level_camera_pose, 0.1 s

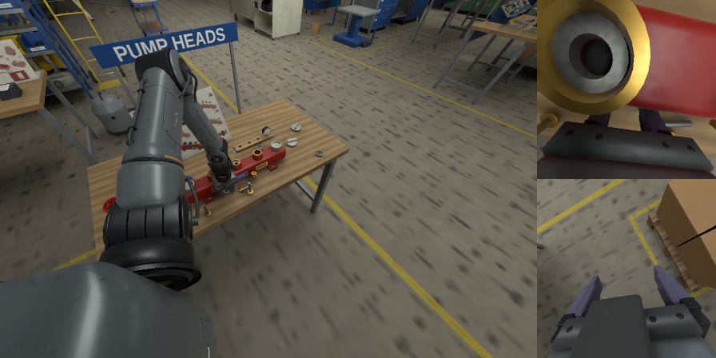R 239 746 -238, 46 88 13, 26 0 -96, 94. L -199 760 526, -6 99 8, 83 0 55, 46. Base. Head 75 52. Camera 1594, 0 78 62, 100 0 0
R560687191546588513526500404094 L450690382494599508583500555046 B500500500 E500500

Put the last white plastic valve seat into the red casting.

L450690382494599508583500555020
